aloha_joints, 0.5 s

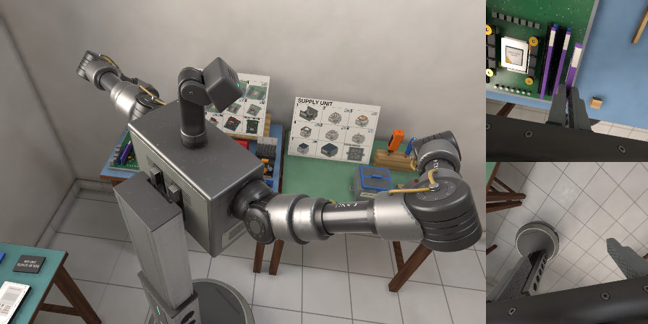R joints -15 130 15 114 -69 33 131, 400 -490 1320, 0 0 -100, 0 -100 0, 110. L joints 63 92 -107 116 -49 -17 -33, 235 551 962, 0 0 -100, 63 -77 0, 5. Torso joints 931. Base. Camera -340 -548 2129, 50 47 -73, 72 -69 4
[1.092, 1.603, -1.863, 2.025, -0.850, -0.297, -0.576, 0.05, -0.259, 2.265, 0.254, 1.989, -1.197, 0.576, 2.282, 1.00, 0.931, 0.000, 0.000, 0.000]

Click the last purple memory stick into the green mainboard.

[1.074, 1.813, -1.976, 1.767, -0.680, -0.041, -0.982, 0.00, -0.261, 2.267, 0.255, 1.986, -1.196, 0.576, 2.281, 1.00, 0.930, 0.000, 0.000, 0.000]
